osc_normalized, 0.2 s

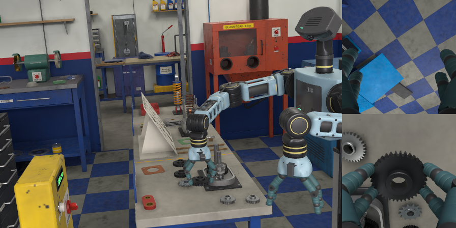R 551 -4 890, 1 0 -100, 100 -7 1, 61, tips 19 -38 131, 19 38 131, -19 38 131, -19 -38 131. L 413 491 1000, 0 0 -100, -77 64 0, 110, tips 19 63 131, 19 -63 131, -19 -63 131, -19 63 131. Base. Camera 890 1454 1517, -16 -96 -24, -98 18 -7

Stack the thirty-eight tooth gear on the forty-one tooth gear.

[-0.099, -0.164, 0.221, 0.005, 0.009, 0.028, 0.17, 0.000, 0.000, 0.000, 0.000, 0.000, 0.000, 0.000, 0.000, 0.000, 0.000, 0.000, 0.000, 0.000, 0.000, 0.000, 0.000, 0.000, 0.000, -0.97, 0.000, 0.000, 0.000, 0.000, 0.000, 0.000, 0.000, 0.000, 0.000, 0.000, 0.000, 0.000, 0.000, 0.000, 0.000]
